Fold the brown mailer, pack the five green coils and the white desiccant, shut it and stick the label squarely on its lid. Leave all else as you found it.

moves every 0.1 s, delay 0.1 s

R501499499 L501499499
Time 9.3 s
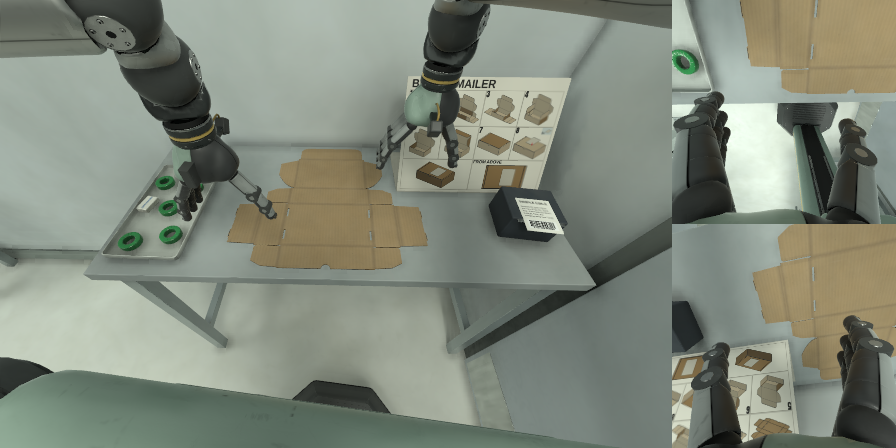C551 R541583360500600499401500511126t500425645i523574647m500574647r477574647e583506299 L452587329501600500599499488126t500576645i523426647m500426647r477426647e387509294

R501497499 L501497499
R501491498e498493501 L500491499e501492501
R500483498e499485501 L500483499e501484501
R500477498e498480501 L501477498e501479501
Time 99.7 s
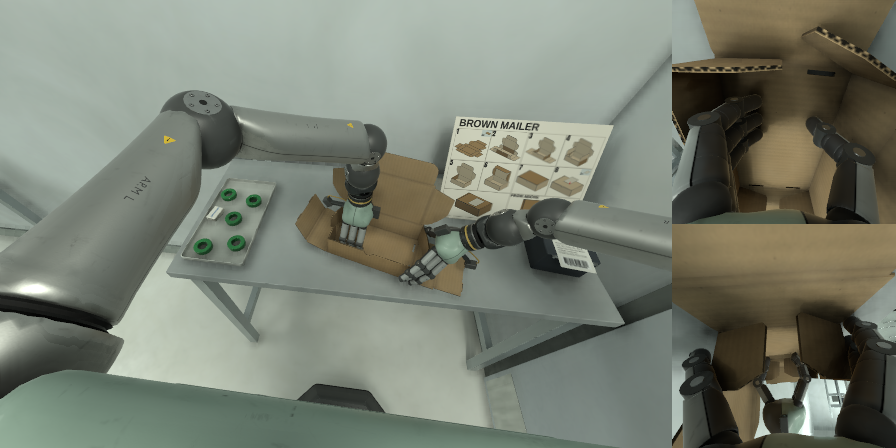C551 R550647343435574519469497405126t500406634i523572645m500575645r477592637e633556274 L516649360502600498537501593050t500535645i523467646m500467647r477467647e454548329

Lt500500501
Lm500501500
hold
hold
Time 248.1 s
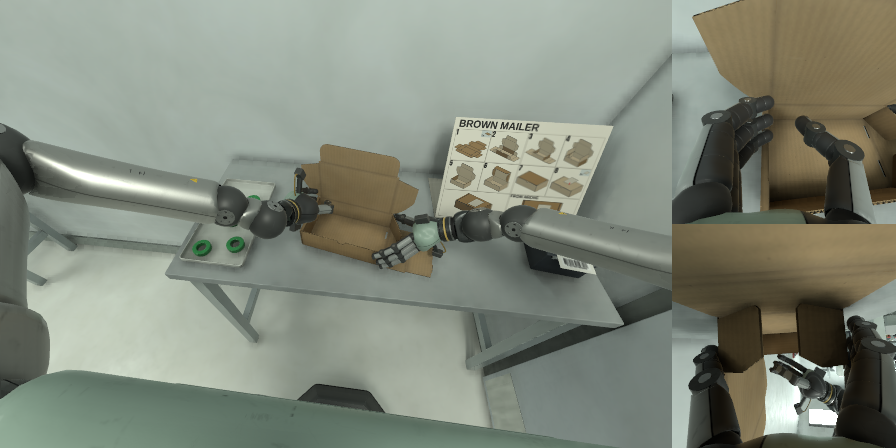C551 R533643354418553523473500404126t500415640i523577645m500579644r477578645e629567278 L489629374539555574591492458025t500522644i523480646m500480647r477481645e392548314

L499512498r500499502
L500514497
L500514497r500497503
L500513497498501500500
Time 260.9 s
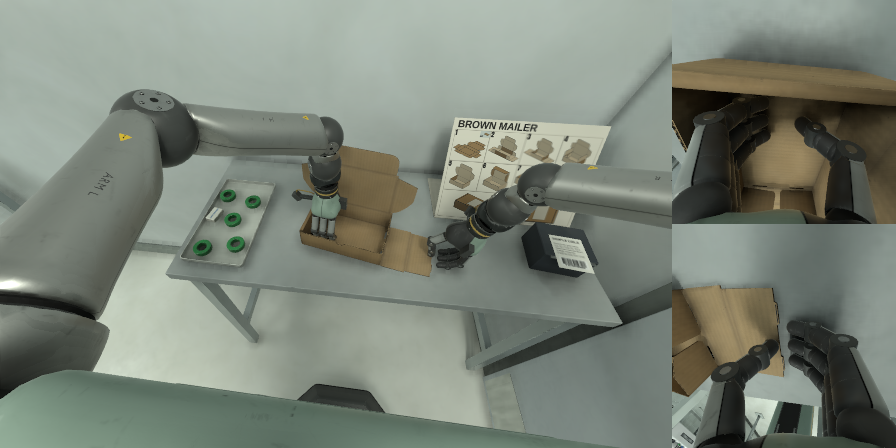C551 R568650344470595510590532470010t500485645i523512646m500512646r477512646e627543283 L496650367503600498531501595029t500522643i523475645m500475645r477477646e439548330

R492503503r500505502
R490503504500499500500i500504502m500504502
R490504503r500504502
R490504503r500504502
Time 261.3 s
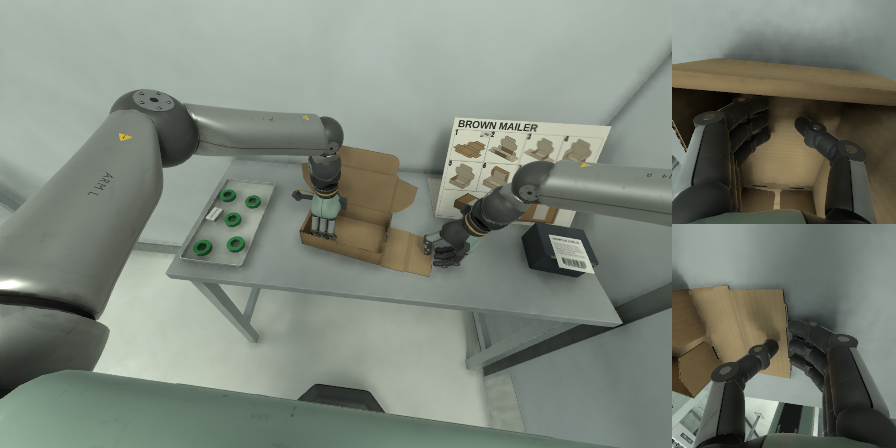C551 R565649345470595510590532471012t500485645i523514646m500514646r477514646e625543285 L496650367503600498531501595029t500522643i523475645m500475645r477477646e439548330

R490504503499500500500
R491504502m500503501
hold
Ri500498501m500500501r500500501
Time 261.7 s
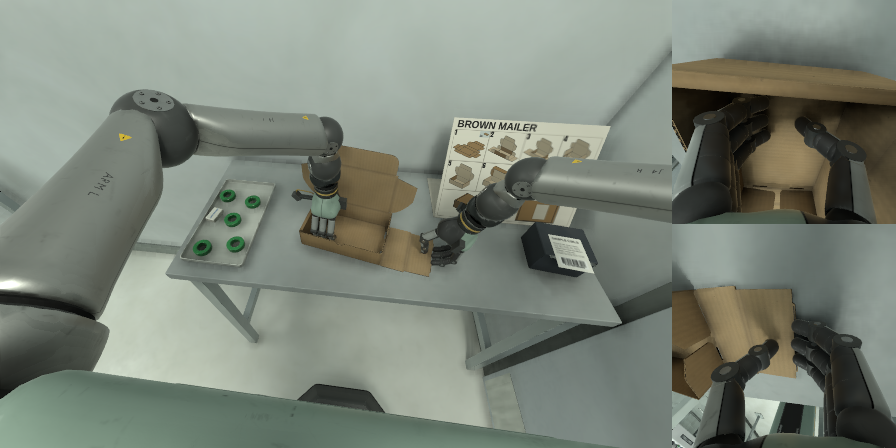C551 R564649346471595509590530470014t500484645i523518647m500516647r477517647e624543287 L496650368503600498531501595029t500522643i523475645m500475645r477477646e438548330

Rm500499500r500499501
Ri500496500r500498500
R494502501m500498499
R493499502i500495500r500497500
R492496502i500494499r500496499
R491493502i500492499r500495499
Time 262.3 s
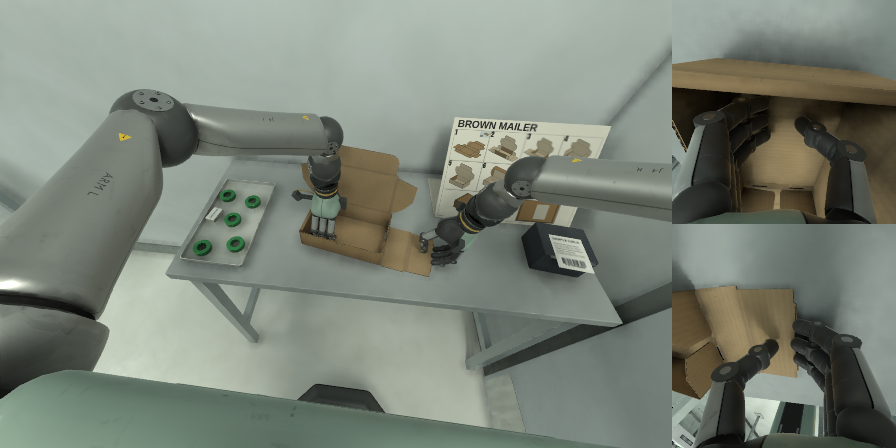C551 R563648346471595509591530470014t500484645i523519648m500516647r477519648e623542287 L496650367503600498531501595029t500522643i523475645m500474645r477477646e438548330

R491491502i500491498m500497499r500493498
R490489502i500489497m500497499r500491497
R488488503i500486495r500489496
R486487504i500485495r500487496
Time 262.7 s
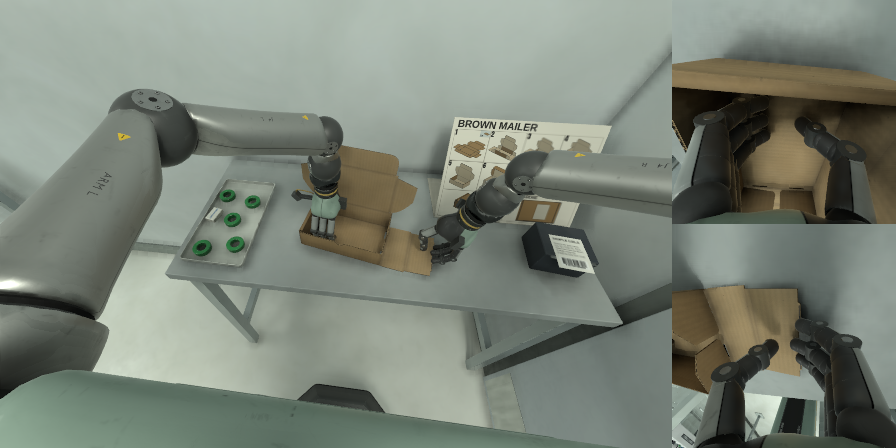C551 R562645346472595509591530470012t500485645i523522649m500514647r477521649e623541287 L495650367503600498531501595029t500522643i523475645m500474645r477477646e438547330

R484488504i500482494r500486495
R483489504i500478493r500499500
R481489505i500474491r500504501
R478490506i500470490
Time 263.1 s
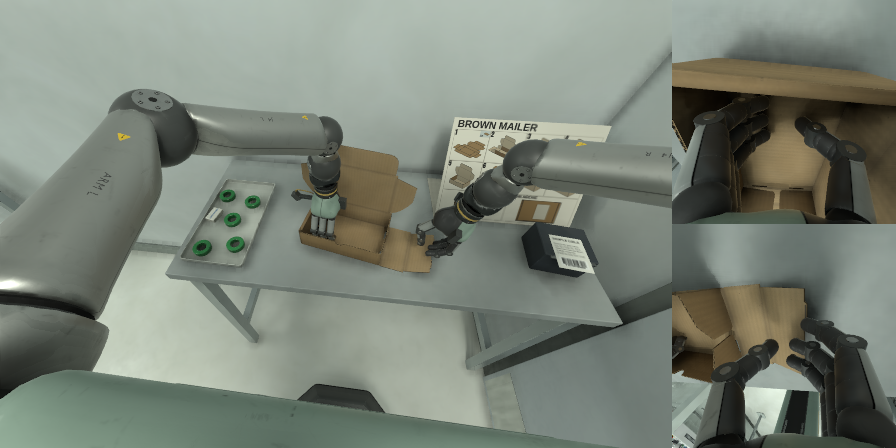C551 R559640347472596510590529469012t500484645i523530650m500514647r477510645e621538289 L495650367503600498531501595029t500522643i523475645m500475645r477477646e438548330

R476493507i500465488
R482496505i500489496
R491496503i500508504
Ri500513506
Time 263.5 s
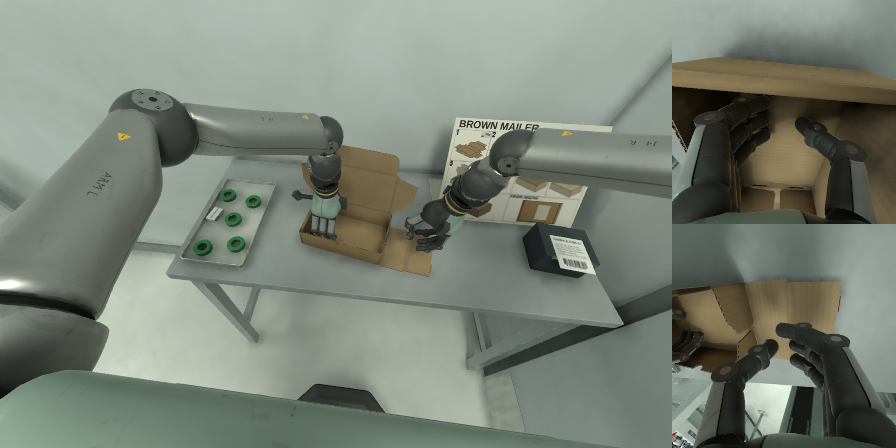C551 R551637349471595509590531470012t500484645i523501641m500514647r477513646e619538291 L496650367503600498531501595030t500522643i523476645m500475645r477477646e439547329

Ri500511504
Ri500506502
R502500499
R516501495501500503500
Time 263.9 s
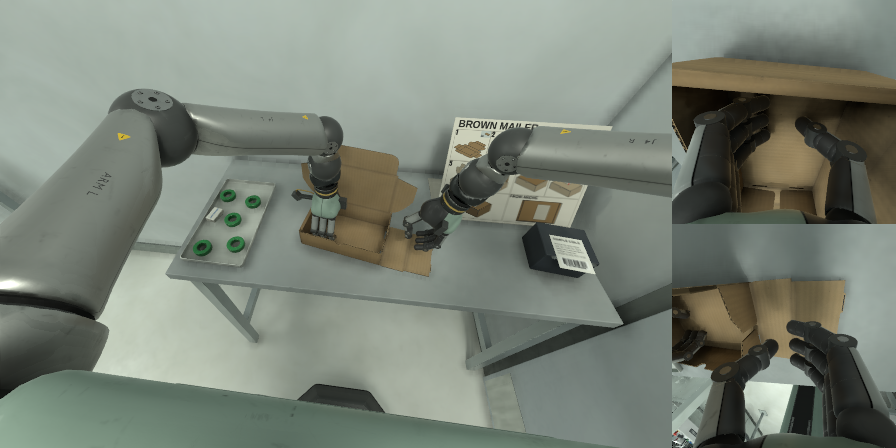C551 R551637349470595509590531470012t500484645i523513646m500514647r477513646e619538291 L496650367503600498531501595030t500522643i523476645m500475645r477477646e439547329

R530504491502500506500e526506473
R534509489503500508500e527509469
R530514491503500508500
R520519494502500506500
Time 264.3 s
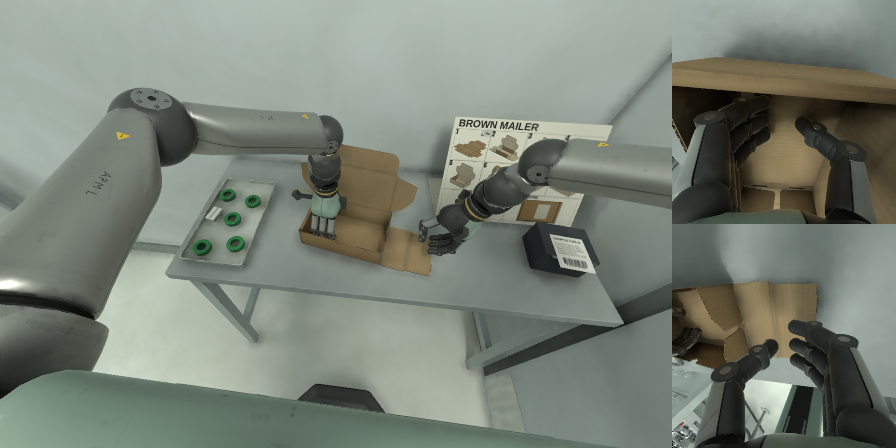C551 R563638346462591513587540472012t500484645i523514647m500514647r477513646e630541279 L495649367503600498531501595030t500522643i523476645m500475645r477477646e438547330

R510521497501500505500
R501518500501500504500
R495514501501500503500
R490508503
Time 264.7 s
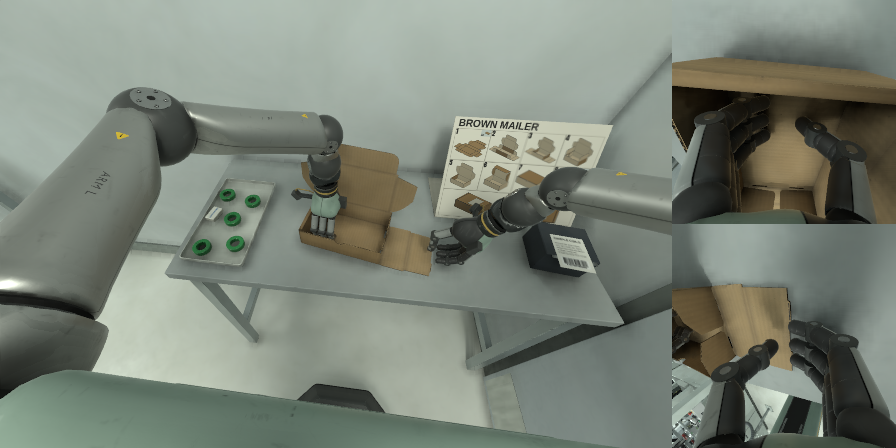C551 R566647345455588514584547473012t500484645i523514647m500514647r477513646e632546277 L496649367503600498531501595030t500522643i523476645m500475645r477477646e438547330

R486503505
R483499506
R478499508i500498500
R474499509500499500500i500495499r500494499
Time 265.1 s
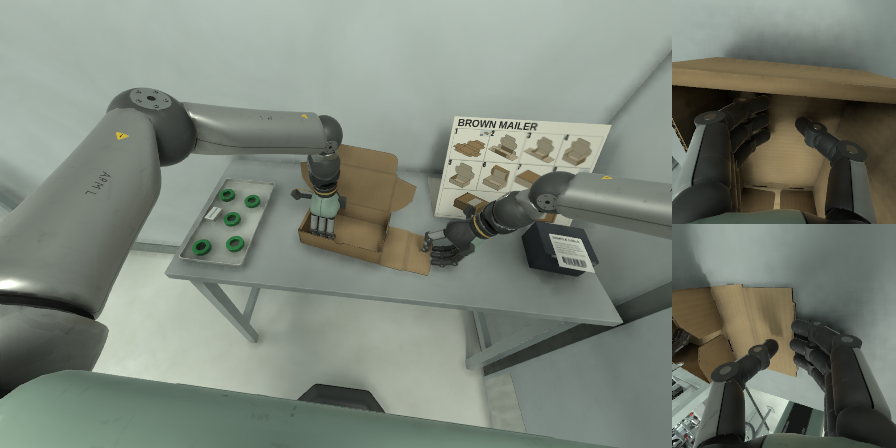C551 R563647346456589514584547472015t500484645i523519647m500517647r477520648e629546281 L495649368503600498531501595030t500523643i523476645m500475645r477477646e438547330

R472499508500499498500i500492499r500491498
R472496507500499498500i500489498m500494498r500488497
R475493507499499498500i500487498m500492498r500485497
R478489506499499498500i500484496m500489497r500482495
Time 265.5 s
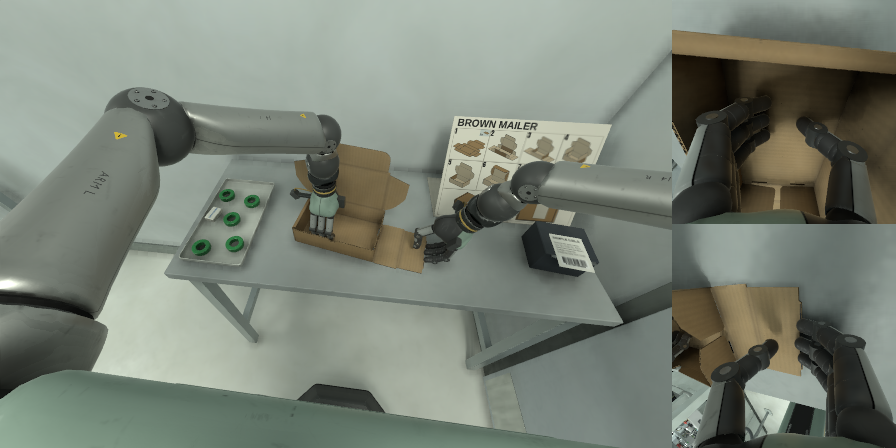C551 R556646348461591513587541471019t500484645i523524649m500521648r477525649e624544287 L494649368503600499531500595030t500524643i523478645m500476645r477477646e437547330

R481485505500499497500i500481495m500493498r500479494
R480482504503499495500i500477493m500499500r500475492
R485484501505500491500i500494498m500502501r500494498
R484482500506501489500i500504501r500505502e481481514
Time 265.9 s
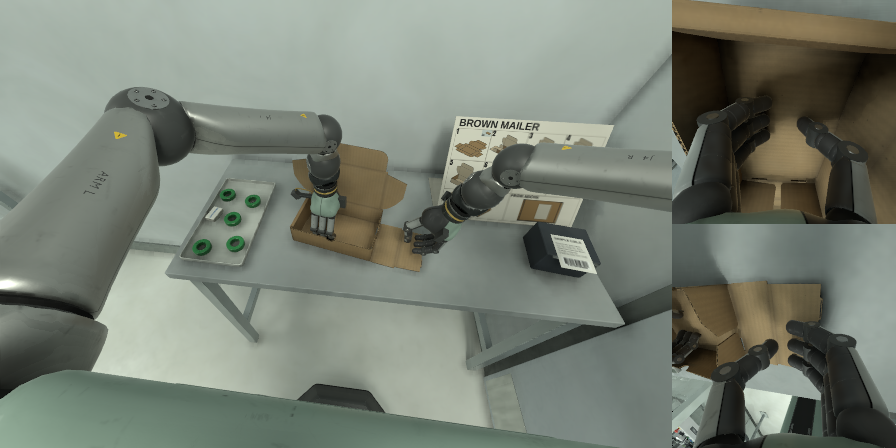C551 R550640349469594514590534473010t500484645i523507644m500512646r477506644e619539291 L496649368504600499531500595030t500524643i523478645m500476645r477477646e438547329

R482482501506502487500i500507502r500508503e474477518
R479484503506502487500i500506502m500501500r500506502
R478487504505502487500
R477489505504502488500
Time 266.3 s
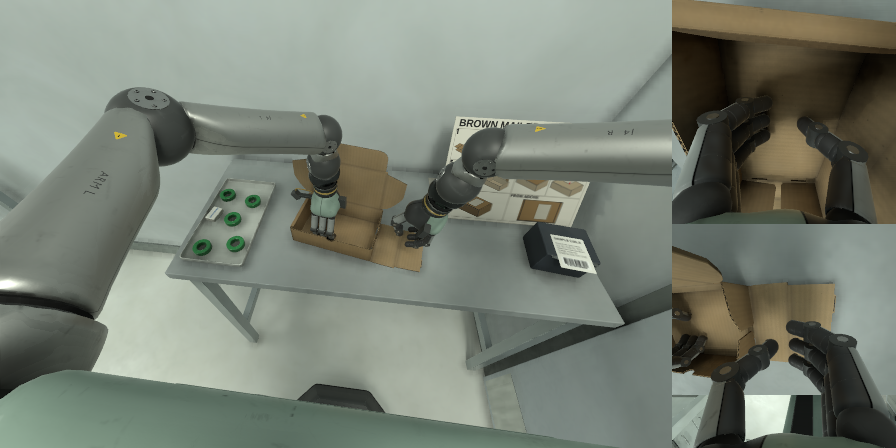C551 R543633350488596523594519473012t500484645i523513646m500514647r477513646e606530299 L496649368504600499531500595030t500524643i523479645m500476645r477477646e438547329

R476490505503502489500r500501500
R477493506501502492500
R478496507499501494500
R486498505
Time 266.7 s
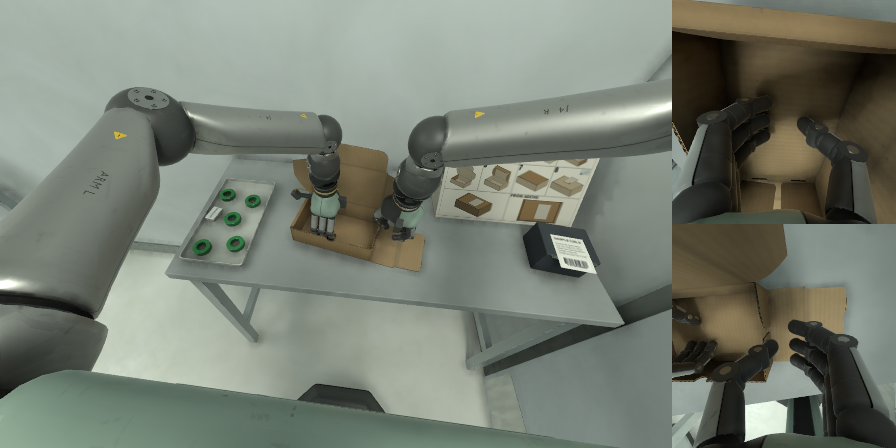C551 R533630353502596527595506470012t500484645i523514647m500514647r477514646e589526307 L496649368504600499531500595030t500524643i523479645m500476645r477477646e438547329

hold
hold
hold
hold
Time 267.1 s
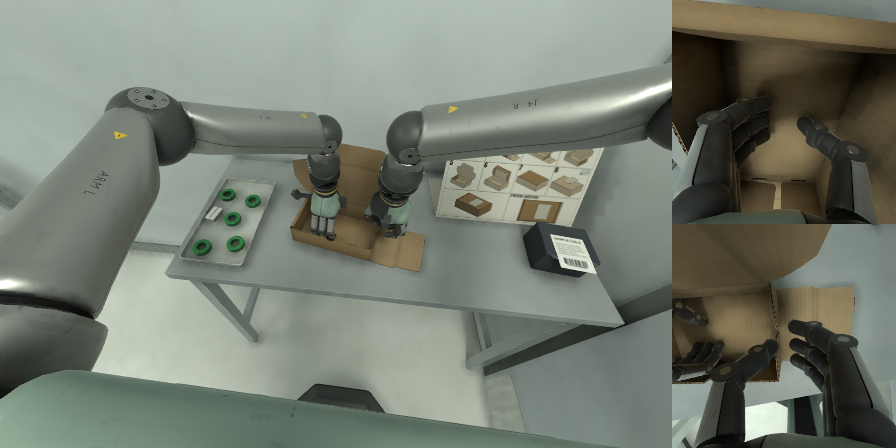C551 R530629353504597526595504471012t500484645i523514647m500514647r477514646e588526307 L496649368504600499531500595030t500524643i523479645m500476645r477477646e438547329

hold
R519502497498499507500 L501505497
R539504494496498515500 L500499498
R548505491495498518500 L497494500
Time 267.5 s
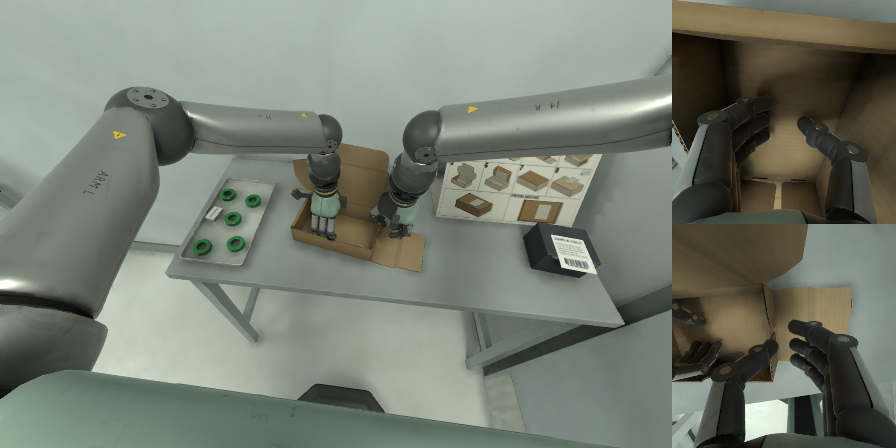C552 R541630351490597522595516472012t500484645i523514647m500514647r477514646e601528301 L495648367504600498531501595033t500526644i523477646m500475646r477475647e438546328

R547506489494498517500e559515462 L491491502i500496501
R540509488494498513500 L485493503r500499500
R537514488494499509500 L480499504t500501500
R530520490494500506500 L486506503i500499500
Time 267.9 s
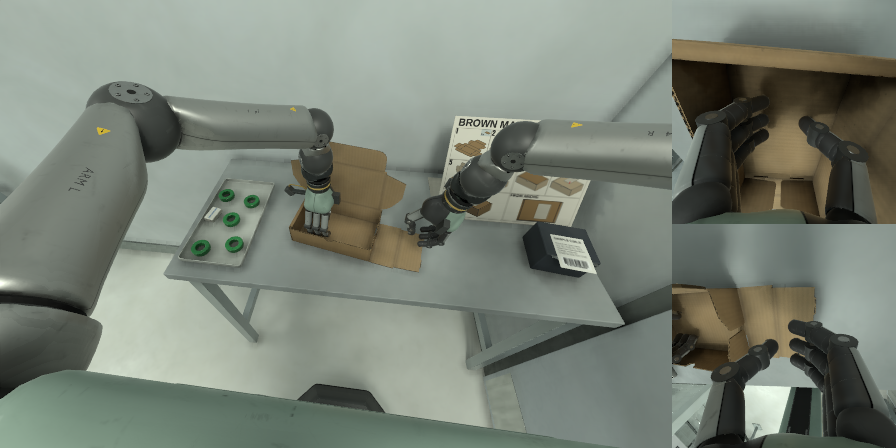C551 R556634347473595514591530472012t500484645i523514647m500514647r477514646e622535287 L490646369505600498531500595034t500527645i523475646m500475646r477474647e432545328

R524523493495500503500 L493511502
R514524496 L499513500
R504522498 L499514499
R499514499500500500500 L499515498
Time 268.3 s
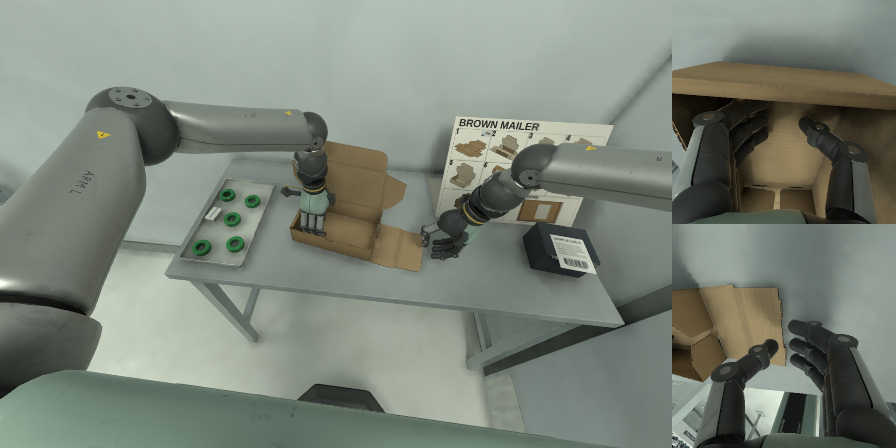C551 R563645346470595510590531471012t500484645i523514647m500514647r477514646e624541286 L488649370504600499531500595034t500527644i523474645m500474646r477474647e432547329

Lt500502501i500500502
Lm500499501
hold
R500500501t500491500i500502500m500494500r500503500 Lt500502502i500500503
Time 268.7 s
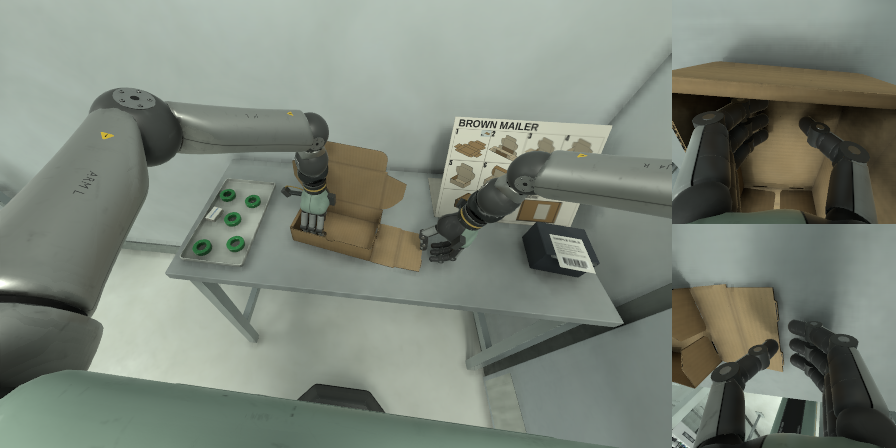C551 R563646346470595510590531470012t500484645i523514647m500514647r477514646e624542286 L488649371504600499531500595034t500527644i523474645m500474646r477474646e433547329

Lm500499502
Ri500502500r500502500
Lt500503502
hold
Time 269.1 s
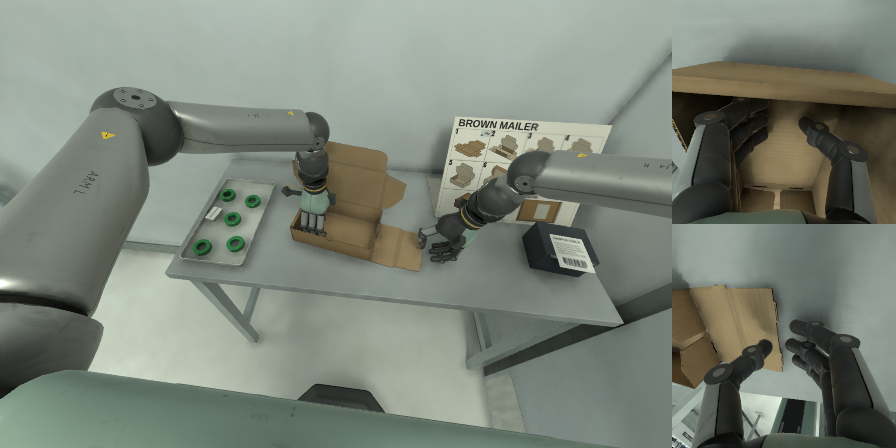C551 R563646347470595510590531470015t500475645i523516647m500508647r477516646e624542286 L488649371503600499531500595034t500526645i523474646m500474647r477474647e434547329

Lt500504502
Li500500503
hold
Lm500498501
Lt500505501i500499502
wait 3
Lt500506501
R498500501
hold
Lm500497501
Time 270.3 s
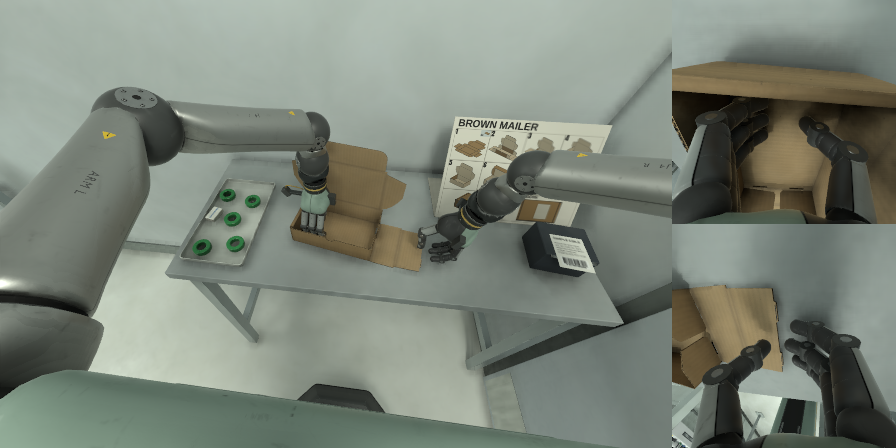C551 R563646347470595510590531470015t500475645i523516647m500508647r477516646e624542287 L488649371503600498531501595034t500527645i523475646m500475647r477474647e434547330

Lt500506502i500498503
Lm500496501
hold
R497504501499500497500 Lt500507502
R494507502498500494500
R493508504498500494500 Li500497503
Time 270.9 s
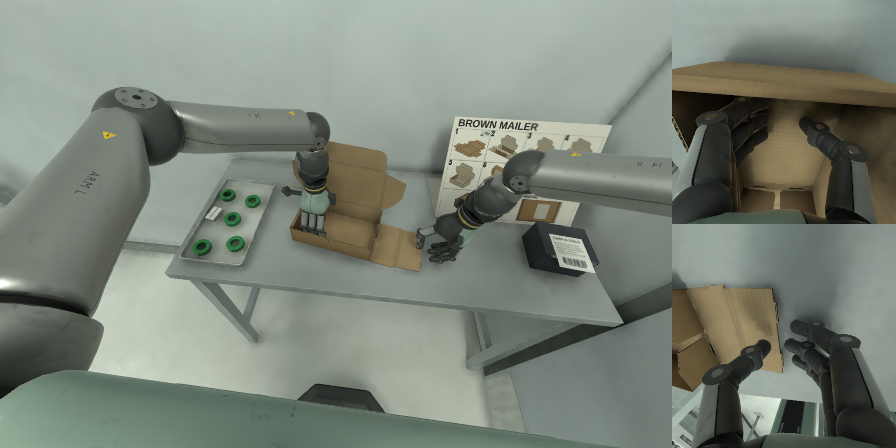C551 R562647347474596508591527470015t500475645i523516647m500508647r477516646e621542290 L488649371503600499531500595034t500527645i523475646m500475647r477474647e434547330

R493506504499500496500
R493503503499500498500
R492501502 Lm500495501
R492501502i500501500 Lm500495500
